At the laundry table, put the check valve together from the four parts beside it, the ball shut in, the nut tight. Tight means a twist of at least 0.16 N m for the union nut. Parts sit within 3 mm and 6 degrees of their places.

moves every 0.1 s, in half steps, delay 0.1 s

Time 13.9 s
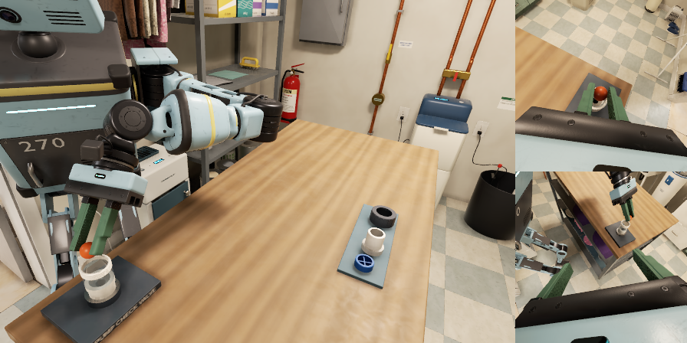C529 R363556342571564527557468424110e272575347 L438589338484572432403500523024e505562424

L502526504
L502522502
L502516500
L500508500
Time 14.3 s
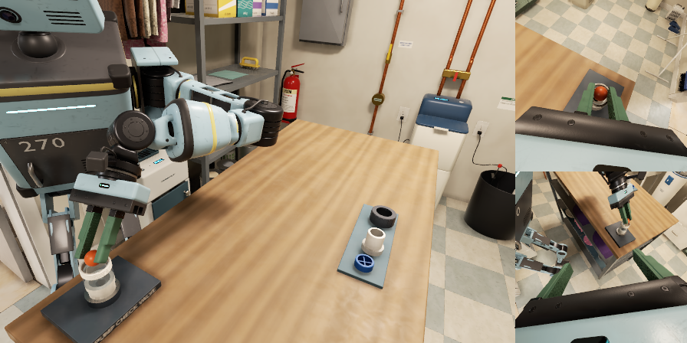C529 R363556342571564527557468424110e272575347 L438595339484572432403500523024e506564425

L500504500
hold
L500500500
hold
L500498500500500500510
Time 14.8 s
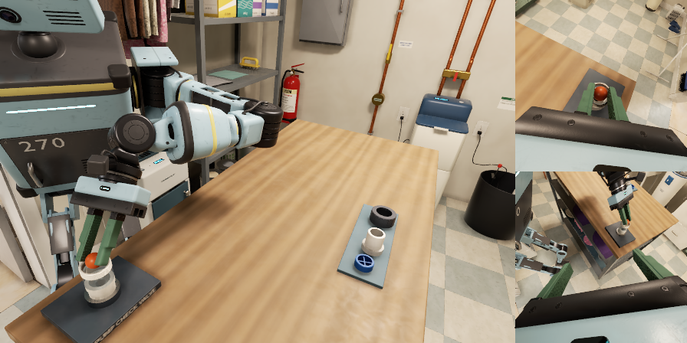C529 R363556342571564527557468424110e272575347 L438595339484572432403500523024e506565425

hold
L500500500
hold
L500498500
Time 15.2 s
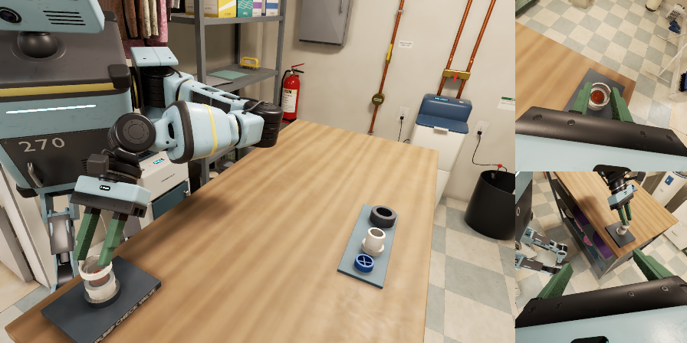C529 R363556342571564527557468424110e272575347 L438595339484572432403500523034e506565425

L506480500500498500500
L518464502500494500500
L550468507498482498500e514478522
L578482513498470498500e523484538
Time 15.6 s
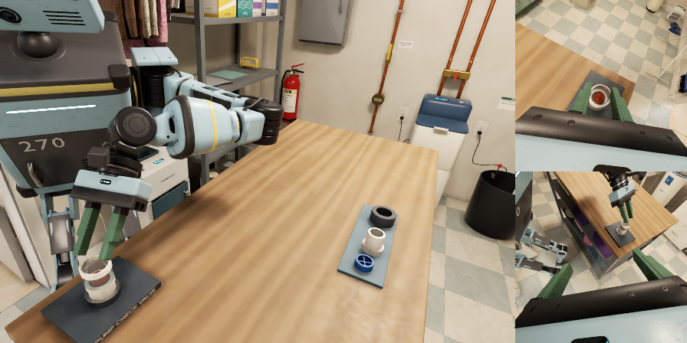C529 R363556342571564527557468424110e272575347 L440591339485572432402500521034e506563426

L592492516498466500500e523492546
L596496514498464500500e523496548
L596498514498464498500
L596500516498464498500
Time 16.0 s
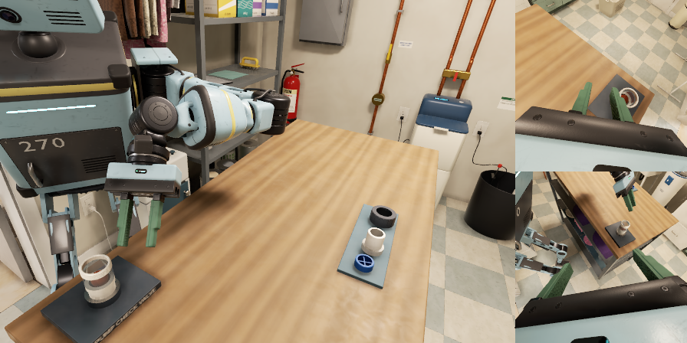C529 R363556342571564527557468424110e272575347 L459589342503571430400501497034e511561435

L596500516498464498500
L596502516498464498503
L596504516498464498500e509496530
L594506518498464498500e509496530
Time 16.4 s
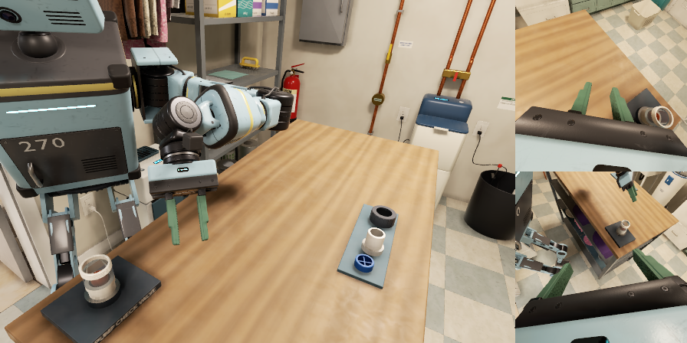C529 R363556342571564527557468424110e272575347 L480589345523570432405502470037e514562443

L594506518498464498500e506500526
L596510518498462498505e504502520
L594510518498464498500
L594512520498464498500
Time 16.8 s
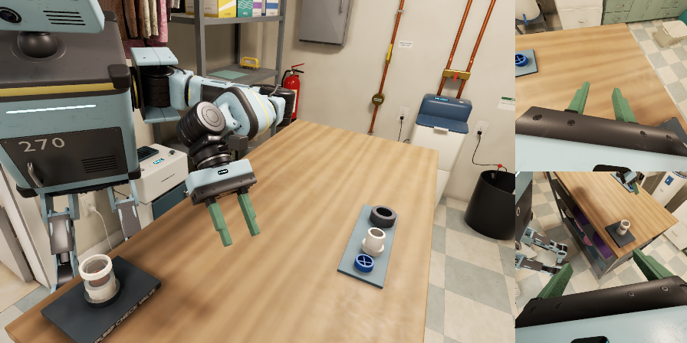C529 R363556342571564527557468424110e272575347 L501590349541568440417502445042e515561449

L594510520498464498500
L594512520498464498505
L594510520498464498500
L592510522498464498500e500500500
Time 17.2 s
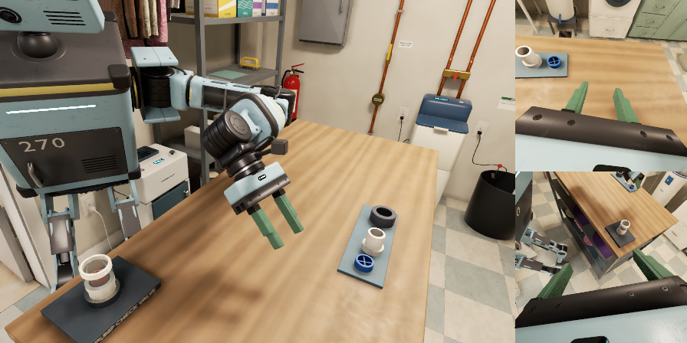C529 R363556342571564527557468424110e272575347 L522593354557567452434502425047e516563452

L590512522498464498500e500498498
L592510522498464498505e498502490
L590510520498464498500e498500488
L588516521498464498500
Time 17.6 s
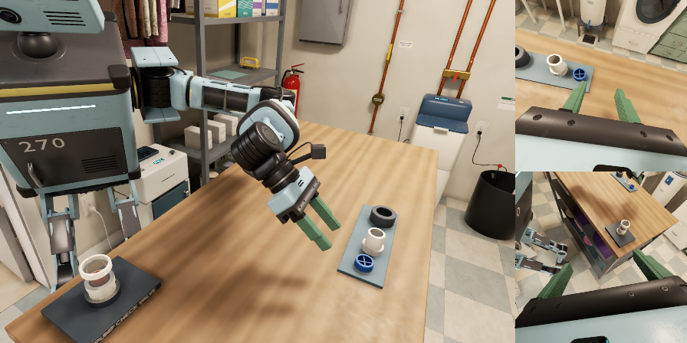C529 R363556342571564527557468424110e272575347 L542595359569566469457501410052e516563452

L582532521498466498500
L568546517498472498500
L542548511498484498500
L514540504498494500503
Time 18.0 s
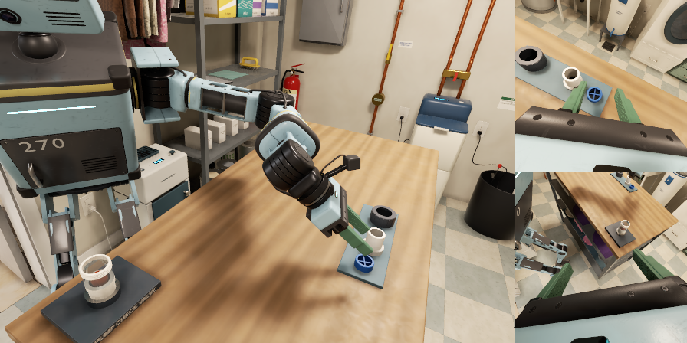C529 R363556342571564527557468424110e272575347 L560602363575565486481500402052e515565448

L502524500
L500510500
hold
L500502500
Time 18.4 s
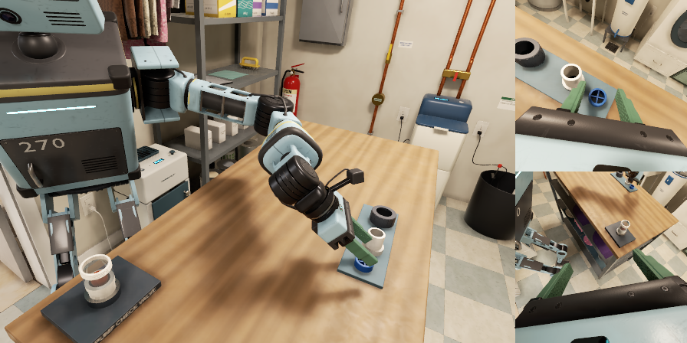C529 R363556342571564527557468424110e272575347 L562608364575564488484500401055e514568447

hold
hold
hold
L500512500
L500526500
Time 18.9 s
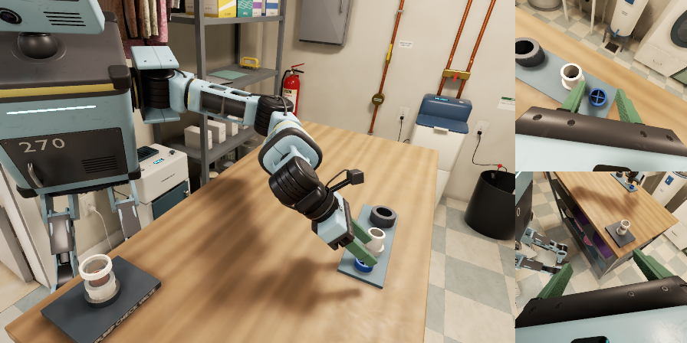C529 R363556342571564527557468424110e272575347 L562608364575564487484500401055e514568447

L502530500
L502522500
L500514500
L500508500
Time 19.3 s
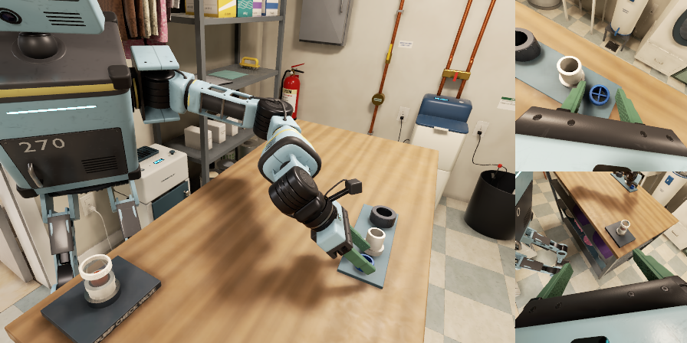C529 R363556342571564527557468424110e272575347 L562613364575565487484500401055e514570447

hold
hold
L500500500500500500460
L500500500500500500460
L500500500500500500460
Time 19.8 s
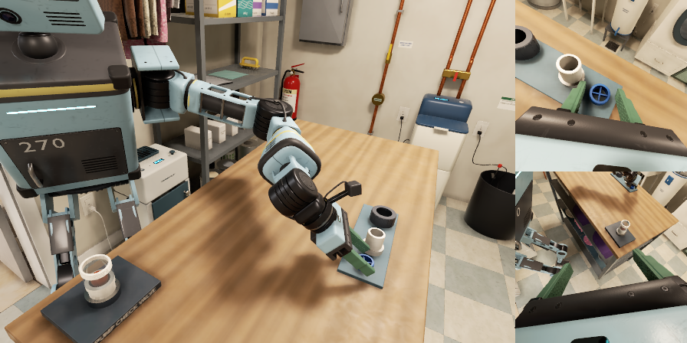C529 R363556342571564527557468424110e272575347 L562614364575565487484500401048e514570447

L500500500500500500463
hold
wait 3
L500478502
L498450500
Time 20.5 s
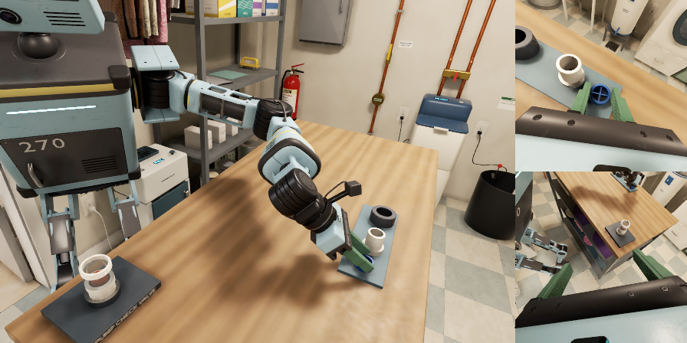C529 R363556342571564527557468424110e272575347 L562614364575565487484500401036e514570447

L492420498500502500500
L482406496502506500500
L454414491502516500500e506464514
L424436481500528500500e506472518
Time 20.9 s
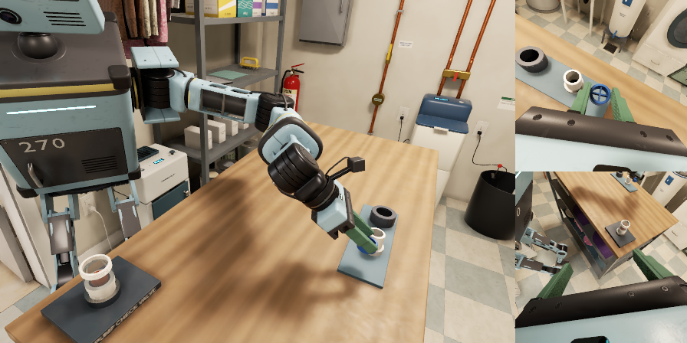C529 R363556342571564527557468424110e272575347 L560599363575564486482500402036e515565448

L404464478500534500500e504486518
L396486476500536500500e502498512
L392496474500538500500e502500508
L390498474500538500500e502500506
